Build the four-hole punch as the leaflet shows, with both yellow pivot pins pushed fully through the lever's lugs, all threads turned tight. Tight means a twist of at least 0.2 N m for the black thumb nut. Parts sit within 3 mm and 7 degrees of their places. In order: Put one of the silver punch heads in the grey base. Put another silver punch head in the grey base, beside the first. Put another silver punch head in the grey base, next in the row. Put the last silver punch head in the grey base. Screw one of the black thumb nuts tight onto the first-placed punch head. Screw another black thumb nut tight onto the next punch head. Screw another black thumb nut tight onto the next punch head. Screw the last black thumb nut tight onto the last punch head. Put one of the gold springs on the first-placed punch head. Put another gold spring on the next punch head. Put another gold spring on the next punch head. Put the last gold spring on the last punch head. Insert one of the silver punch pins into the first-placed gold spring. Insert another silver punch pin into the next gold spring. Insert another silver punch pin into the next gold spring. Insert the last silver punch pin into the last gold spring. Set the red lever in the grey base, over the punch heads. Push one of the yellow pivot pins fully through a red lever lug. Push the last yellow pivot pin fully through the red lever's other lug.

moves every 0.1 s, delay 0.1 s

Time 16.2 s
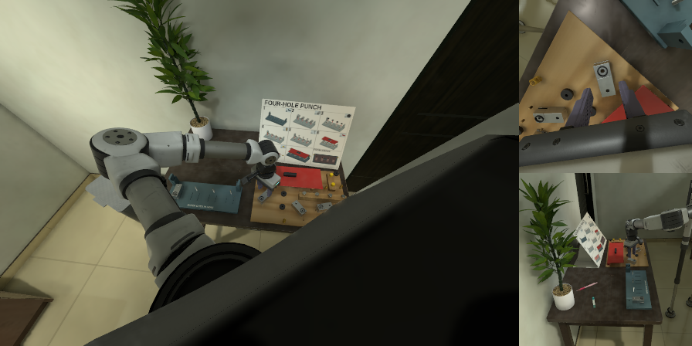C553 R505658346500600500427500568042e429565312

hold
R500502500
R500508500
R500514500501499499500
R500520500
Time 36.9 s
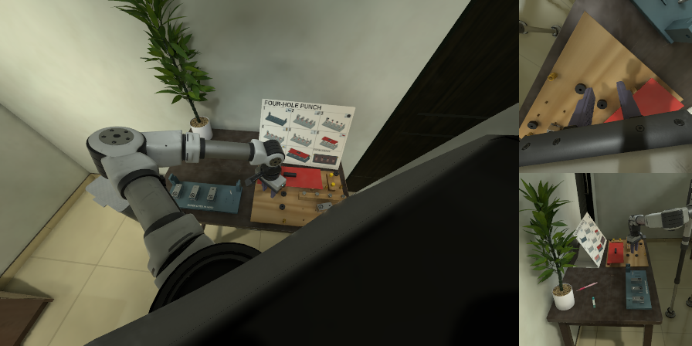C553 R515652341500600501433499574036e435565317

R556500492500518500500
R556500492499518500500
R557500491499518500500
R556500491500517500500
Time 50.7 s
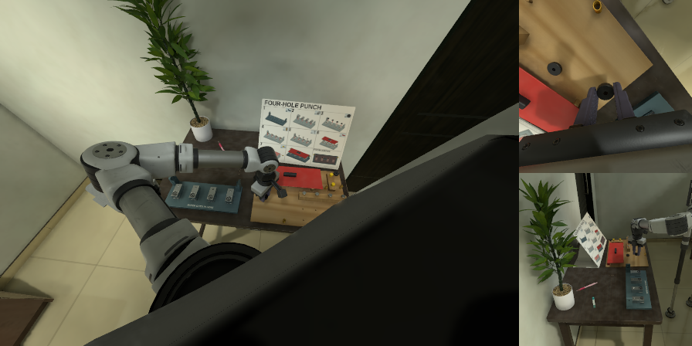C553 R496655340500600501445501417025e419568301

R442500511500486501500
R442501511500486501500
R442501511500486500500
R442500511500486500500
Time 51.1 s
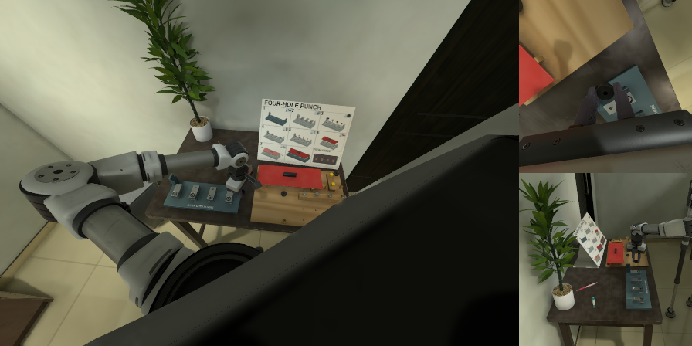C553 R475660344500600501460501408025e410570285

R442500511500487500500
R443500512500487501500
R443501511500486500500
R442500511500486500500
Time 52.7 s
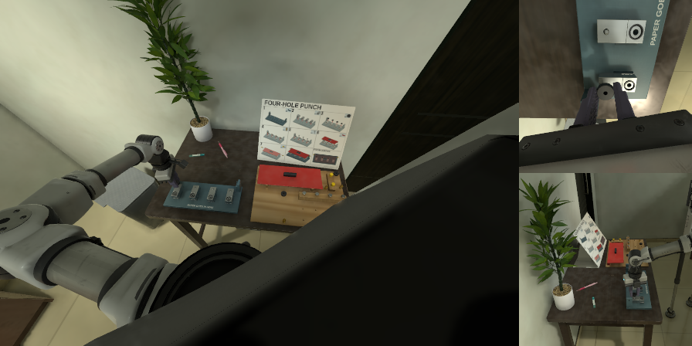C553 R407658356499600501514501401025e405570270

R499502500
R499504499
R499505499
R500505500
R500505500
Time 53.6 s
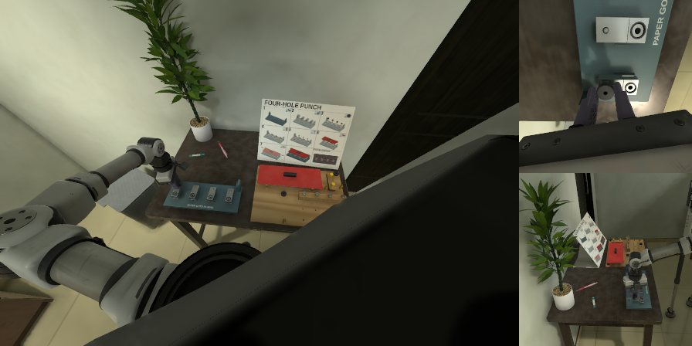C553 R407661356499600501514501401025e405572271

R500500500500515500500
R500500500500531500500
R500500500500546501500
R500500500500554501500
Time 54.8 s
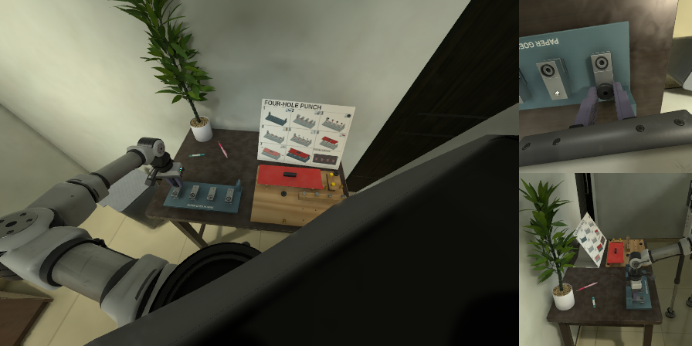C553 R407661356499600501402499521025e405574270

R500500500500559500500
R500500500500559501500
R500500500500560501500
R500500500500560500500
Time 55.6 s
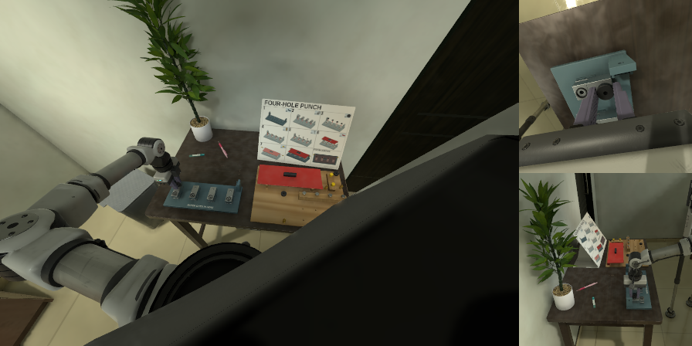C553 R407661356499600501530500596025e404574270

R500500500500560500500
R500500500500558500500
R500500500500551500500
R500500500500542500500
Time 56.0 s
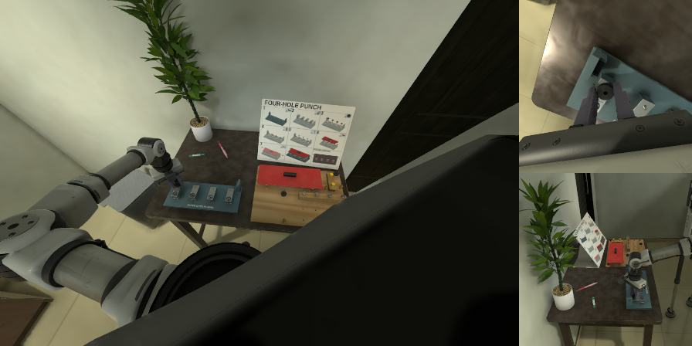C553 R407662356499600501593500536025e404575270

R500500500500525500500
hold
hold
hold
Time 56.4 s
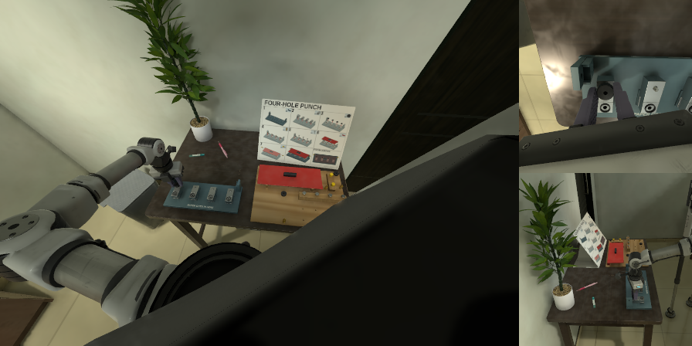C553 R407662356499600500599501515025e404575270

R500500500500501500510
R500500500500501500506
hold
hold
R500496500500491500500
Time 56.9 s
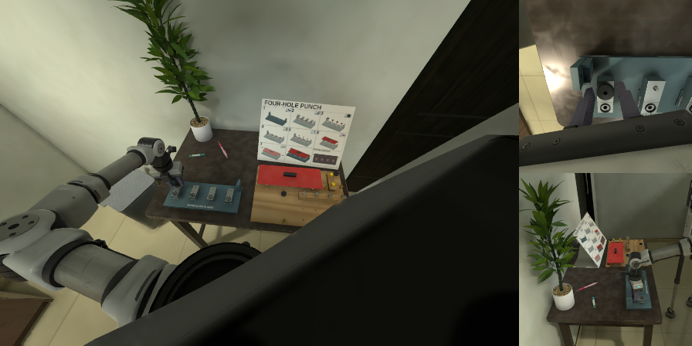C553 R407662356499600500599501514034e404575270

R500490500500476500500
R499489500500461500500e499497496
R500493500500450500500
R500498500500444500500
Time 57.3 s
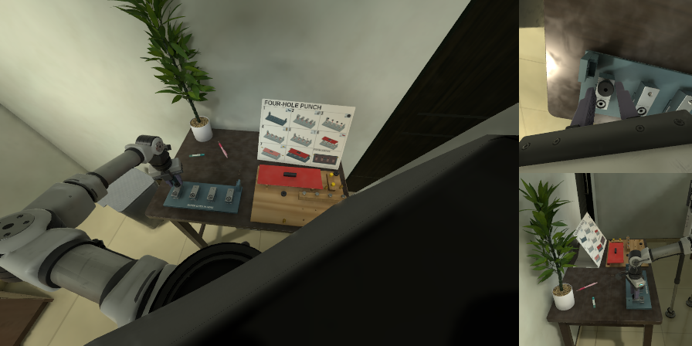C553 R407658356499600501586500550031e404574269

R501500500500441500500
R500501500500441500500
R500500500501441500500
R500500500501441500500
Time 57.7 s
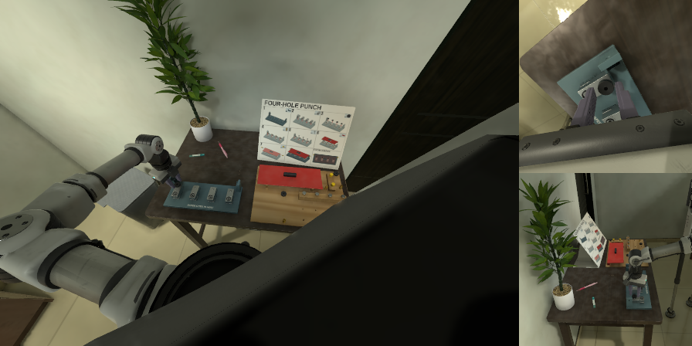C553 R407658356499600501512499599031e404573269

R500500500500441499500
R500500500500441499500
R500500500500440500500
R500500500500440500500
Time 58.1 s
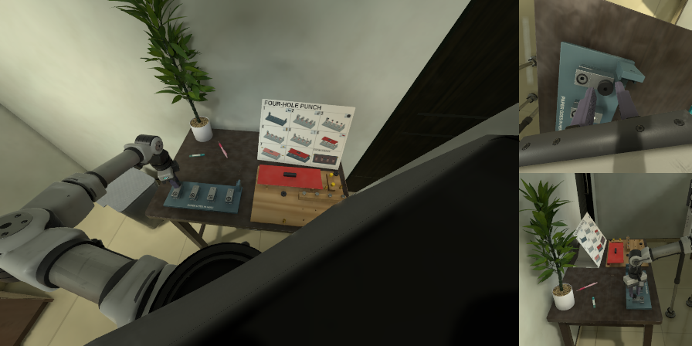C553 R407658356499600501443499582031e404572270

R500500500500441500500
R500500500500441500500
R500500500500441500500
R500500500500441500500
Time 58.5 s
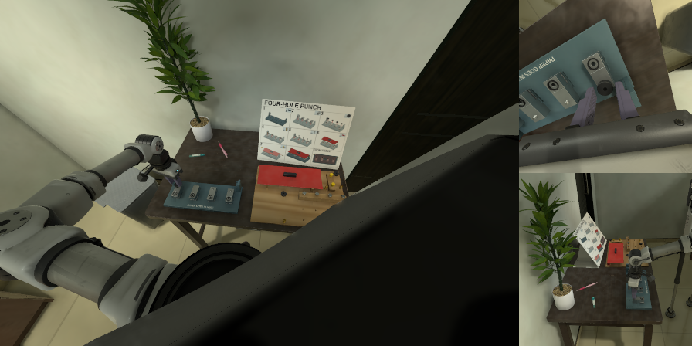C553 R407658356499600500401499513031e405571270

R500500500501441500500
R500500500501441500500
R500500499500441499500e500499500
R500500500500441499500
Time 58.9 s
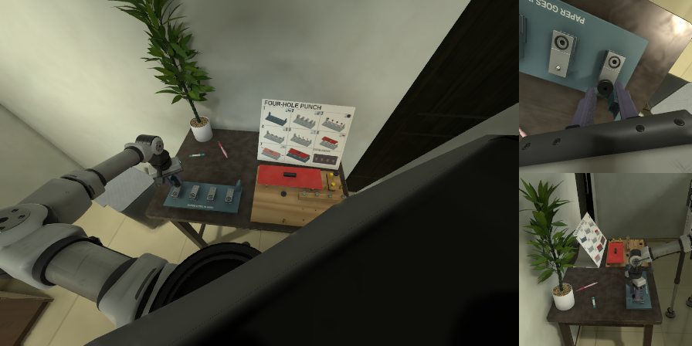C553 R407658356499600501423500436031e405569270

R500500500500441500500
R500503500500445500500
R500509500500452500500
R500511500500466500486
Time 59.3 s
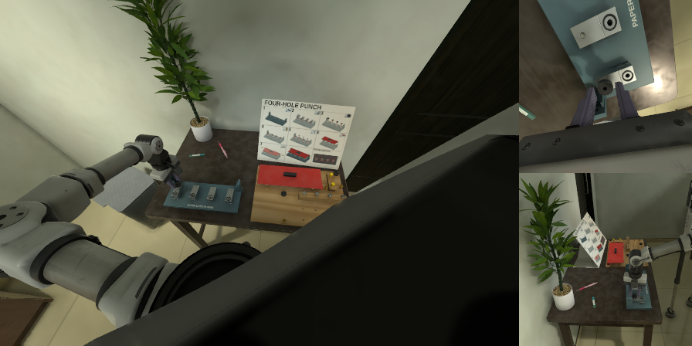C553 R407659356499600501492501400031e405569271

R500507500500483500500
hold
hold
hold
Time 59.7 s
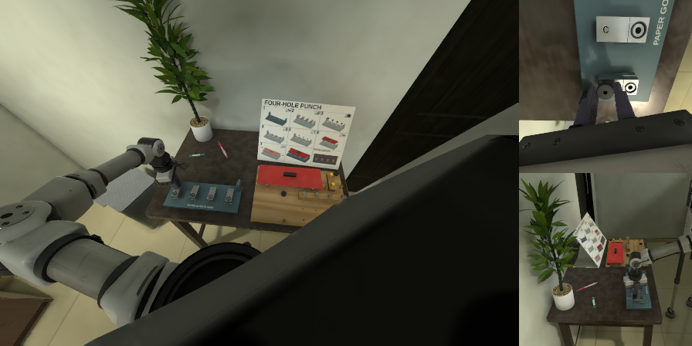C553 R407661356499600501515501401025e405569271

hold
R500500500500508500500
R500500500500523500500
R500500500500539500500
R500500500500550500500
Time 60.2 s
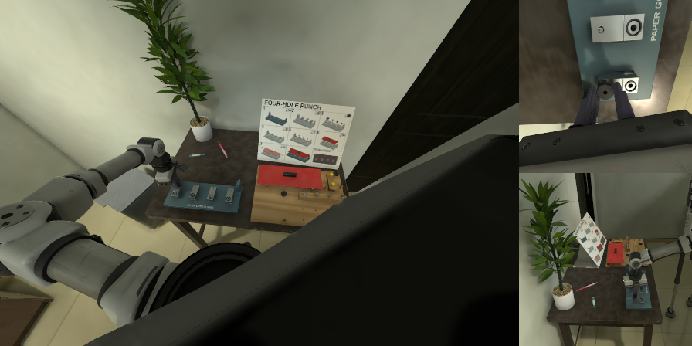C553 R407661356499600501486501401025e405570271

R500500500500556500500
R500500499500559500500
R500500499500560501500
R500500499500560501500
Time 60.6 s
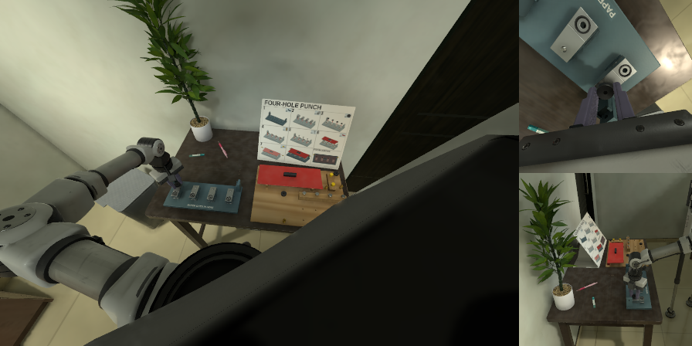C553 R407661357499600501425500434025e405571271

R500500499500559500500
R500500499499559500500
R500500499499559501500
R500500499500559501500
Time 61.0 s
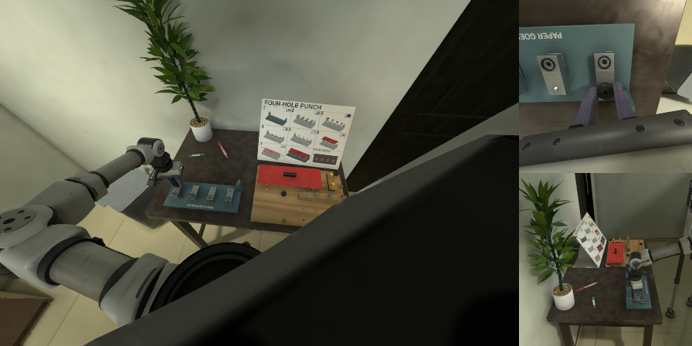C553 R407661356499600501401499511025e405572271

R500500499500559501500
R499500499500560501500
R499500499500560501500
R499500499500559501500
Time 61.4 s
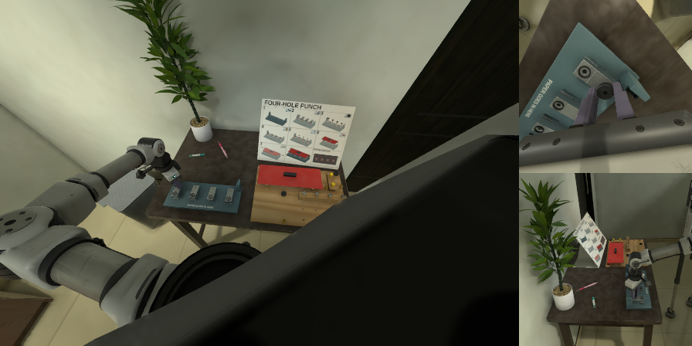C553 R407661356499600501450499587025e405573270

R499500500500559501500
R499500500500559501500
R499500500500559501500
R499500500500559501500
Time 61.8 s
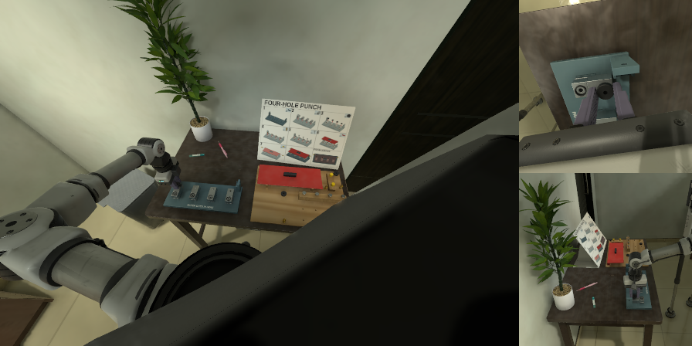C553 R407661356499600501520499598025e404573270

R499500500500560501500
R499500500500560500500
R499500500500555500500
R499500500500547501500
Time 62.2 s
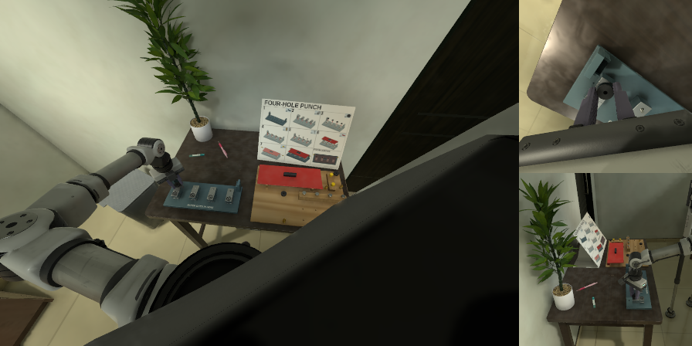C553 R407662356500600501590500544025e404574270

R499500500500533501500
R499500500500517500500
hold
hold
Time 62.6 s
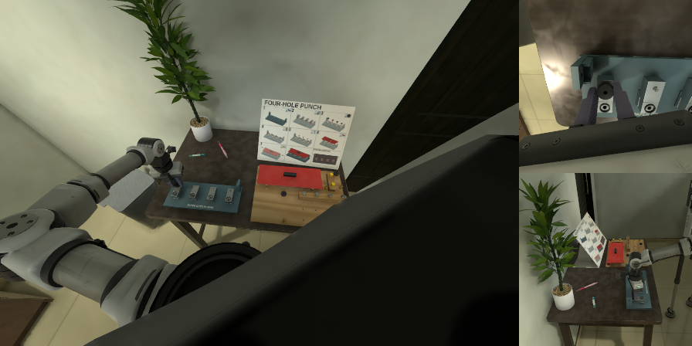C553 R407662356500600501599500514025e404574270

hold
R500500500500499501510
R500500500500499501506
hold
hold
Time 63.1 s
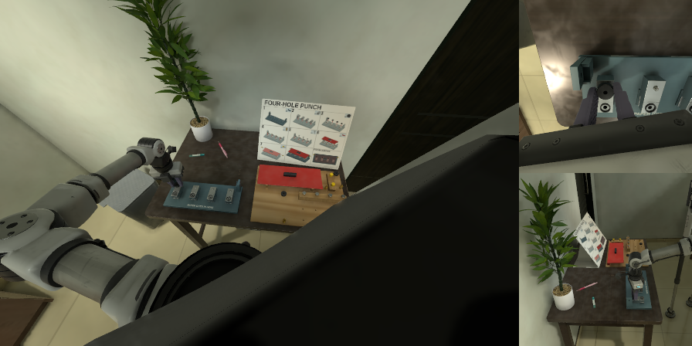C553 R407662356499600501599501515026e404574270

R500500500500500500500
hold
R500497501500492500500
R500490500500477500500
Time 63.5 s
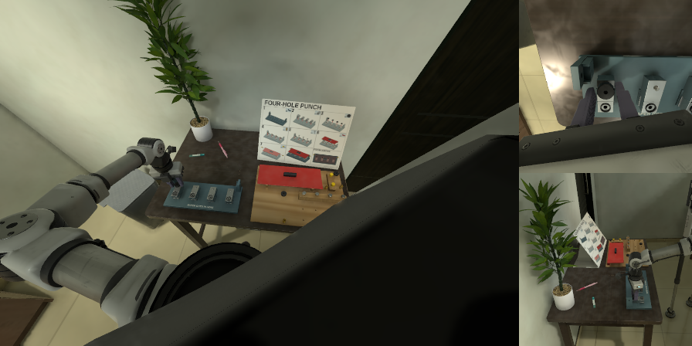C553 R407661356499600501598501518031e404574270

R500488500500461500500
R500493500500449500500e499499497
R500498500500444500500e500502499
R500501500500441500500
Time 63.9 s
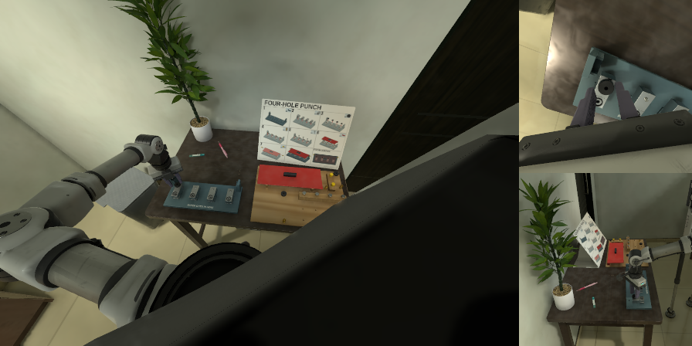C553 R407662356499600501568500574031e404577269

R500501500500441500500
R501499500501441499500
R500499500501441499500
R500500500500441500500
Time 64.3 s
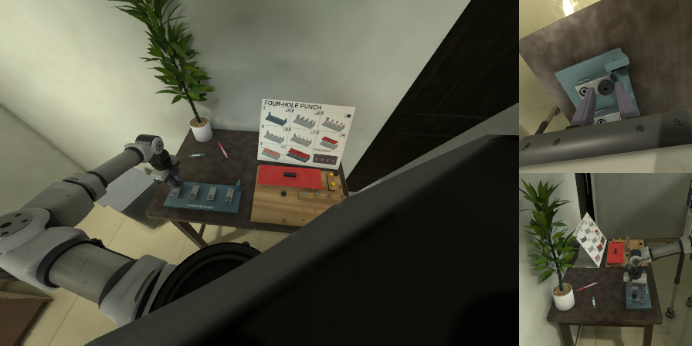C553 R407658356499600501502499600031e404572269

R500500500500441500500
R500501500500441500500
R500500500500440499500
R500500500500440499500
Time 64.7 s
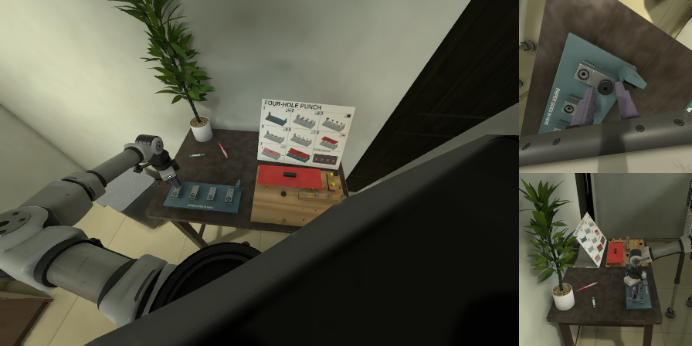C553 R407658356499600501427499569031e405571270

R500500500500441500500
R500500500500441500500
R500500500500441500500
R500500500500441500500
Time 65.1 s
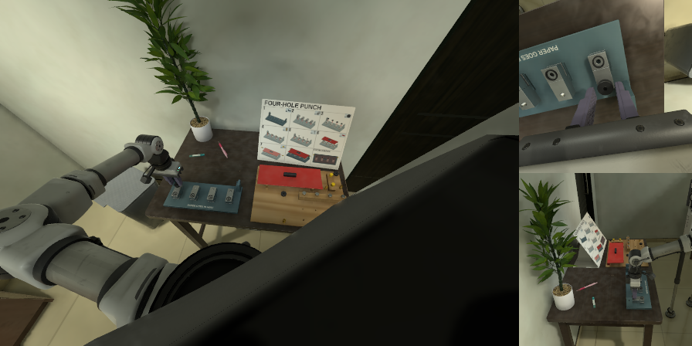C553 R407658356499600501402499482031e405569271

R500500500500441500500
R500500500500441500500
R500500500500441500500
R500500500500441500500
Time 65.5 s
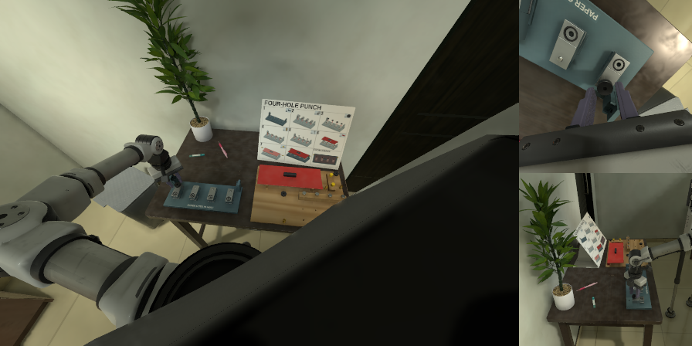C553 R407658356499600501447500415031e405568271

R500503500500445500500
R500510500500452500500
R500512500500466500486
R500508500500483500500
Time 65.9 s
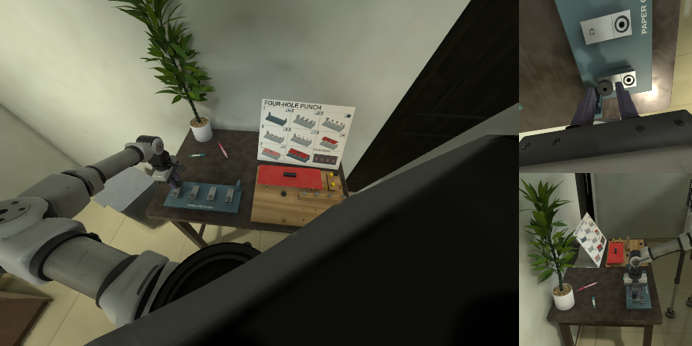C553 R407661356499600501511501401031e405568273

hold
hold
hold
hold
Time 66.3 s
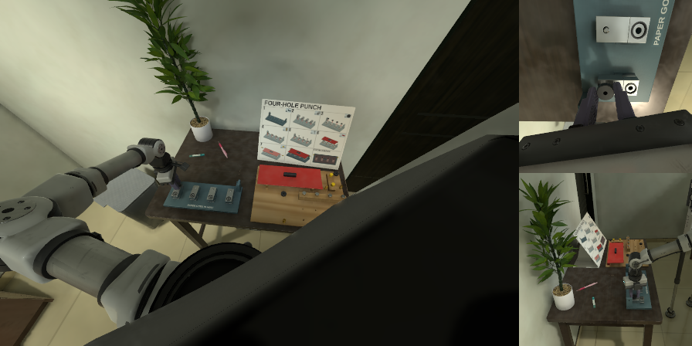C553 R407662356499600501515501401025e405568273

R500499500500508500500
R500499500500523500500
R500499500500539500500
R500499500500550500500
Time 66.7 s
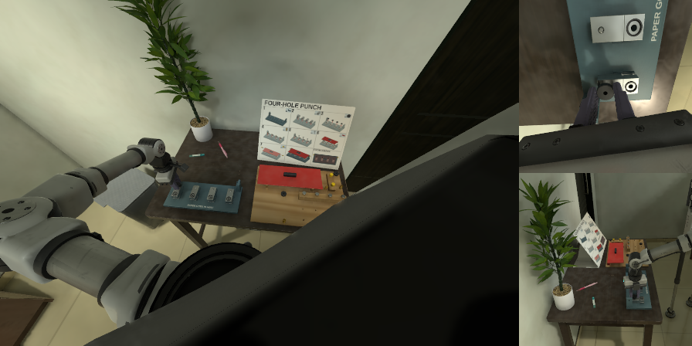C553 R407662356499600501486500401025e405568272

R500499500500556500500
R500499500500559500500
R500499500500560500500
R500499500500560500500
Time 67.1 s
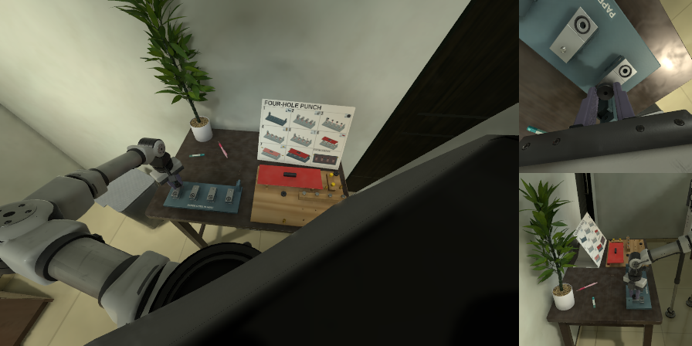C553 R407662356499600501419500442025e405570272

R500499500500559500500
R500499500500559500500
R500499500500559500500
R500499500500559500500
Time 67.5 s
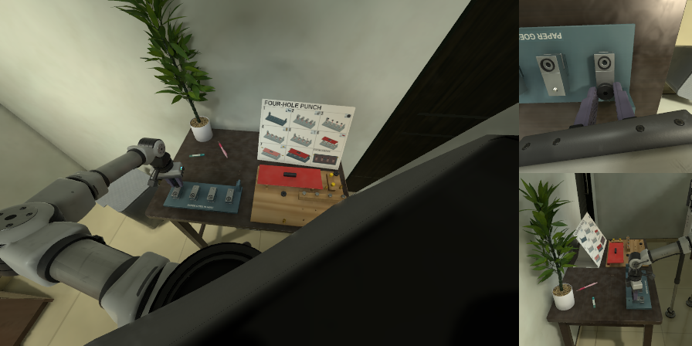C553 R407662356499600500402499521025e405571271

R500499500500559500500
R500499500500560500500
R499499500500560500500
R499499500501559500500
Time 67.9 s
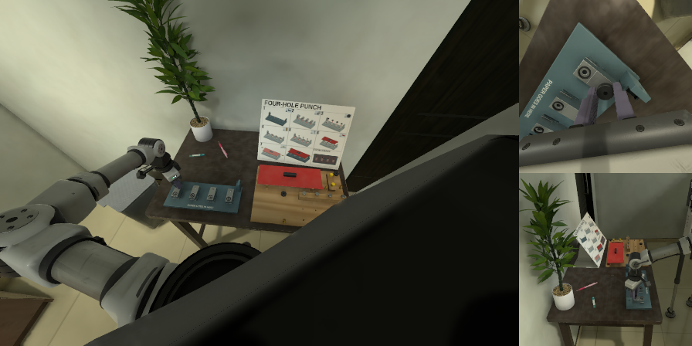C553 R407662356499600500441499581025e405572271

R499499500501559500500
R499499500500559501500
R499499500500560501500
R499499500500560501500
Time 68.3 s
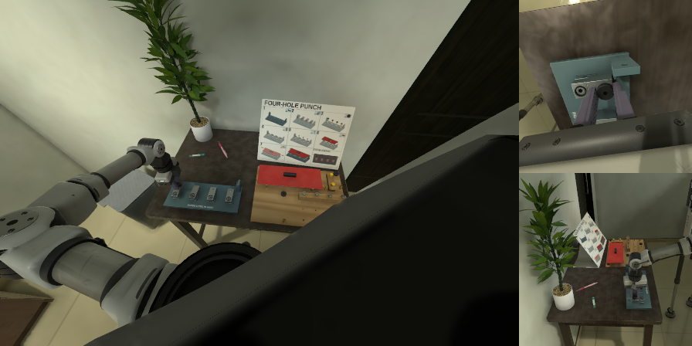C553 R407662356499600500530500595025e405573271

R499499500500559500500
R499499500500559500500
R499499500501555501500
R499499500501548501500
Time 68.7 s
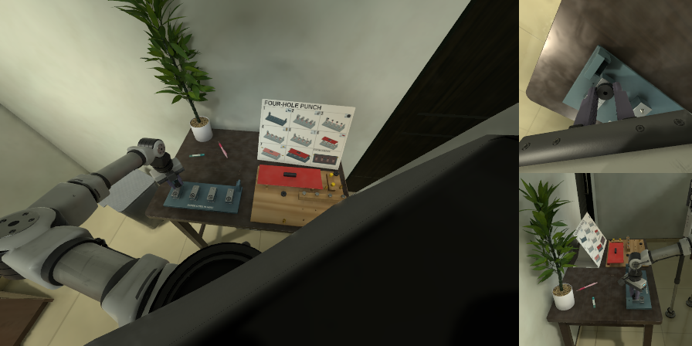C553 R407662356499600500586500552025e405574270

R500499500500533500500
R500499500500517500500
hold
R499499500500500500490
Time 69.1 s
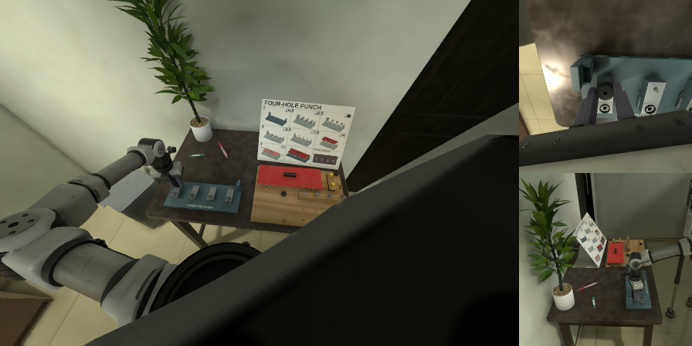C553 R407662356499600501599501514025e405574270

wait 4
R500499500500500500510
R500499500500500500506
hold
hold
hold
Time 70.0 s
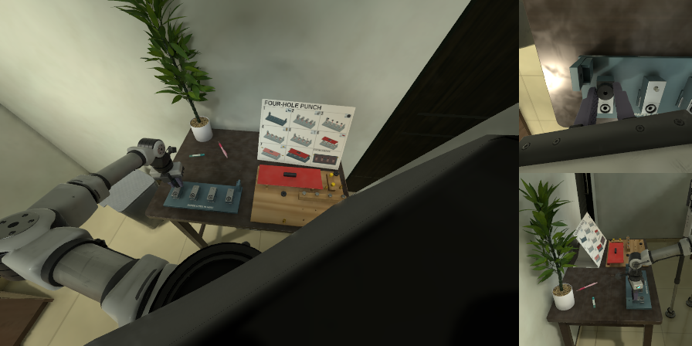C553 R407662356499600501599501515029e405574270

R500500500
R500497500500492500500
R500490500500477500500
R500487500500461500500
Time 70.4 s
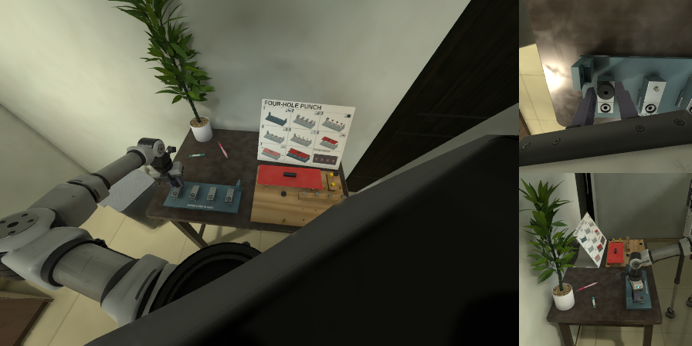C553 R407661356499600501598501522031e404573270

R500492500500450500500
R500498500500444500500
R501501500500441500500
R501500500500441500500
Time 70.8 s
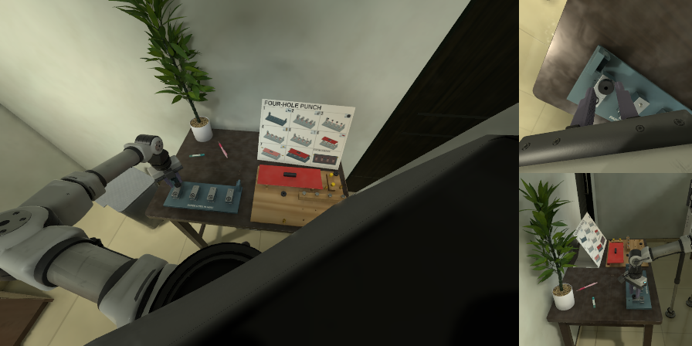C553 R406662356499600501560500580031e404575270

R500500500500441500500
R500500500500441499500e500500500
R500500500500440499500
R500500499500440500500
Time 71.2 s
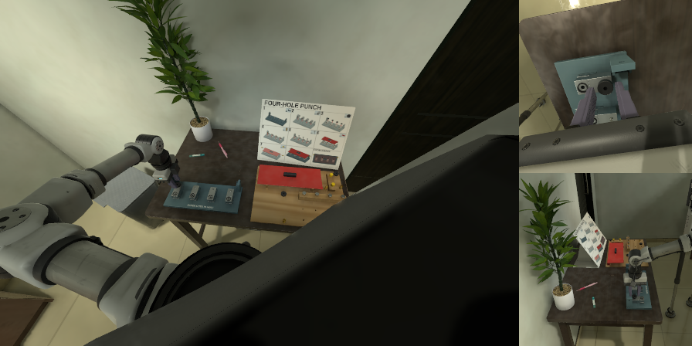C553 R407658356500600501471499596031e405570270

R499500500500441500500
R500500500500441500500
R500500500500441500500
R501500500500441500500
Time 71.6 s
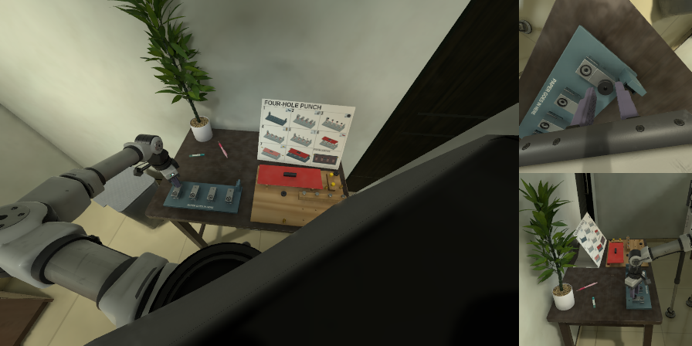C553 R407658356499600500410499543031e405568271

R500500500501441500500
R500500500500441500500e500499499
R500500500500441500500
R500500500500441500500
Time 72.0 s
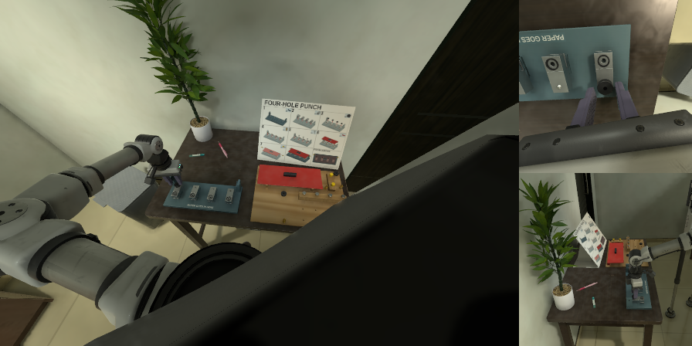C553 R407658356499600501407500462031e405567271

R500500500500440500500
R500500500500440500500
R500500500500441500500
R500504500500446500500
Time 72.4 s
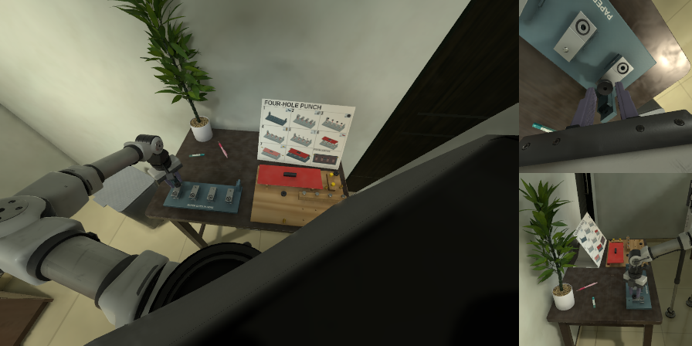C553 R407658356499600501457500410031e406565272

R500511500500452500500
R500512500500466500486
R500507500500483500500
hold
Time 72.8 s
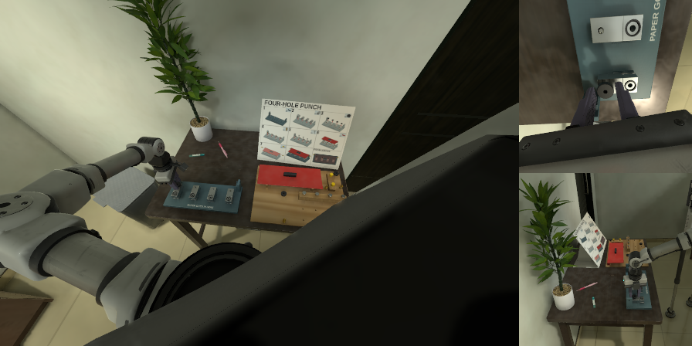C553 R407662356499600500515501401027e406565274

R500500500
hold
hold
R500500500500508500500
R500500500500523500500
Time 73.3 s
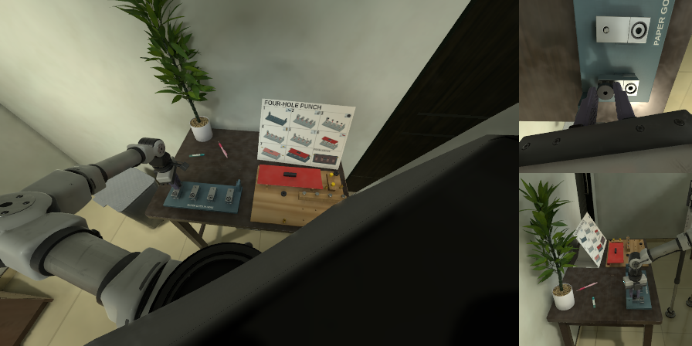C553 R407662356499600501514501401025e406565274

R500500500500539500500
R500500500500551500500
R500500500500557500500
R500500500500559500500
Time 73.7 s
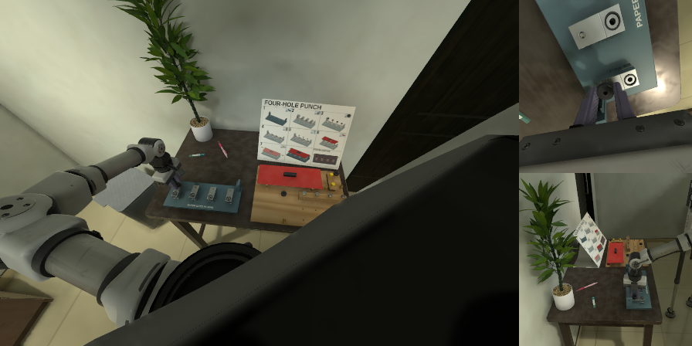C553 R407662356499600501458500409025e406567273

R500500500500559500500
R500500500500559500500
R500500500500559500500
R500500500500559500500
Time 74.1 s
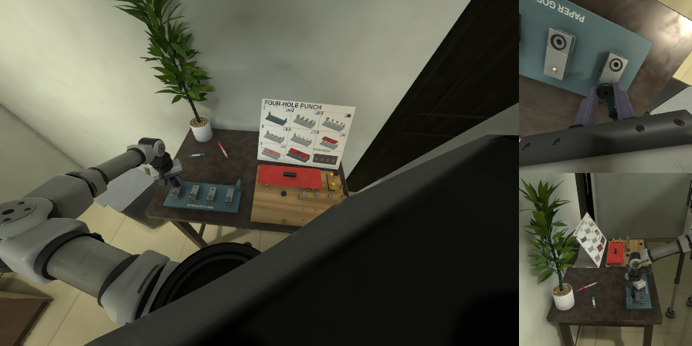C553 R407662356499600501402499480025e405569272

R500500500500559500500
R500500500500559500500
R500500500500560500500
R500500500500560500500
